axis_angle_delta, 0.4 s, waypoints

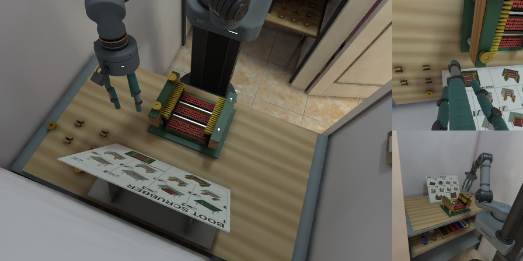R 588 -88 181, 20 10 -97, -68 73 -7, 59. Base. Camera 887 208 838, -40 -11 -91, -37 93 5

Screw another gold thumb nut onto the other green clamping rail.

position: 4.0 -3.5 -2.6; rotation: -0.14 -0.36 0.92 25.6
